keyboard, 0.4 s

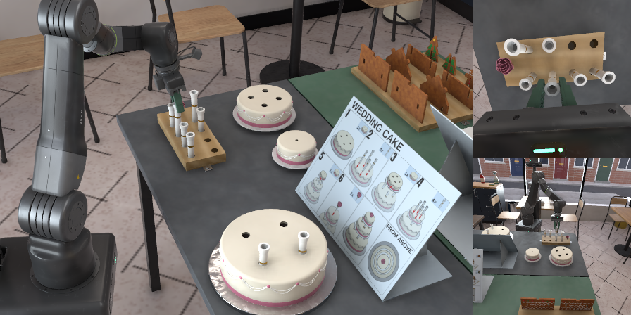R -162 1000 1598, 16 98 6, 38 0 -92, 24. Base. Camera 1913, 0 60 80, 100 0 0

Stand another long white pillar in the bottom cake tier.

> d6 r75 s10 x5
